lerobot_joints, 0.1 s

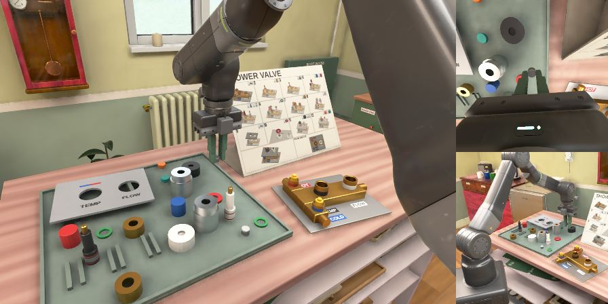R joints -35 51 68 0 61 2, 586 287 93, 0 0 -100, 54 -84 0, 17. Torso joints 491. Base. Camera -36 252 418, 89 1 -45, 3 -100 3
{"j1.pos": -34.8, "j2.pos": 50.8, "j3.pos": 68.0, "j4.pos": 0.1, "j5.pos": 60.9, "j6.pos": 1.8, "grip.pos": 15, "t1.pos": 490.6, "forward.pos": 0.0, "left.pos": 0.0, "turn_left.pos": 0.0}

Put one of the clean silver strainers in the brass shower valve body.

{"j1.pos": -30.8, "j2.pos": 47.0, "j3.pos": 74.8, "j4.pos": 0.0, "j5.pos": 58.2, "j6.pos": -2.2, "grip.pos": 11, "t1.pos": 490.6, "forward.pos": -0.1, "left.pos": 0.0, "turn_left.pos": 0.0}
